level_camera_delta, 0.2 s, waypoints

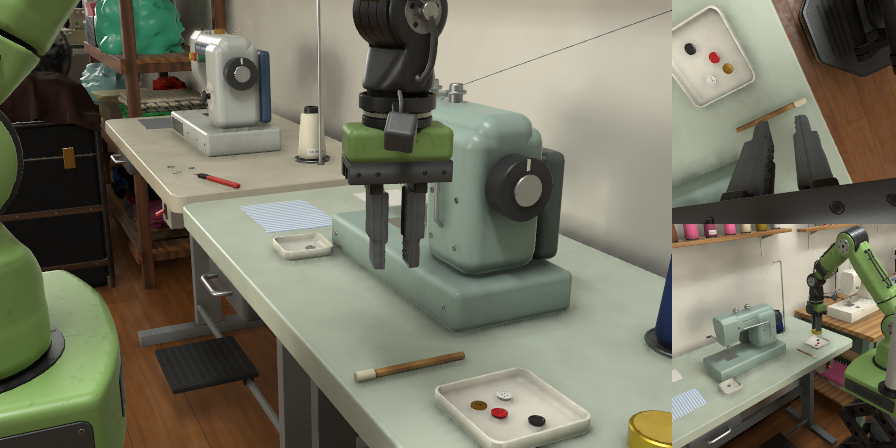R 54 238 683, -1 100 -1, -99 -1 -14, 22. Camera 388, 0 29 96, 100 1 0

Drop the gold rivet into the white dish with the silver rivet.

R545536472501478499500
